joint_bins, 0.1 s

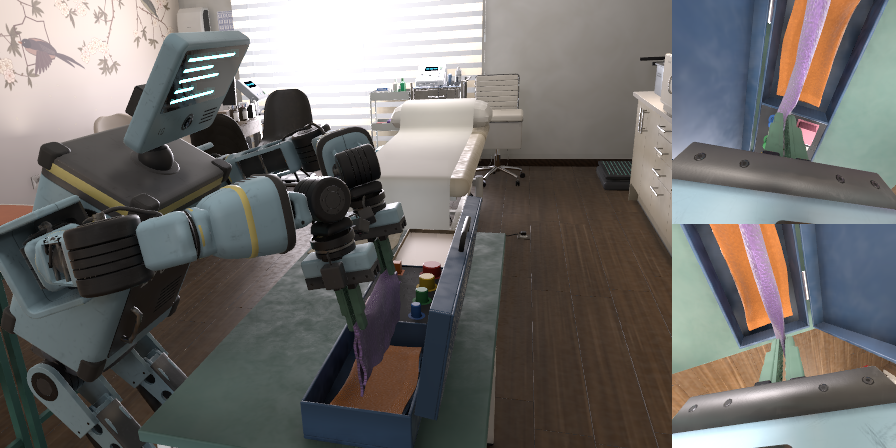R joints 139 38 -101 88 -85 84 -40, 605 -221 209, 22 -1 -98, 98 -1 22, 6. L joints 136 5 -97 68 -85 85 -28, 608 -7 211, 23 0 -97, -97 1 -23, 4. Torso joints 375. Base. Camera 840 -1014 654, -29 90 -32, 95 29 -7

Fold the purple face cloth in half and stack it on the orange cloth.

125 124 128 120 126 126 125 17 125 125 127 120 126 125 123 8 128 128 128 128
